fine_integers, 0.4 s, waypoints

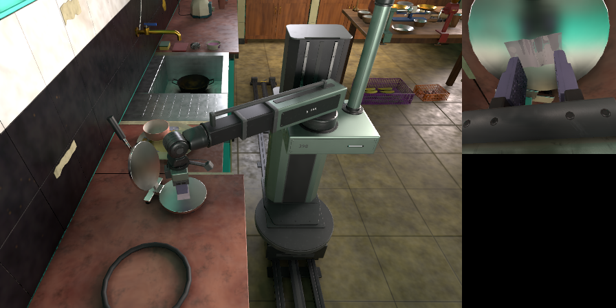R 337 -523 63, 0 0 -100, 98 19 0, 36. Base. Camera 1083 -351 840, -76 0 -65, 0 100 0
33690,-52337,6267,19946,24249,10,3576,0,0,0

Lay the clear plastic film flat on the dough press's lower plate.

33668,-52325,9739,19950,24248,19,3576,5,-1,1
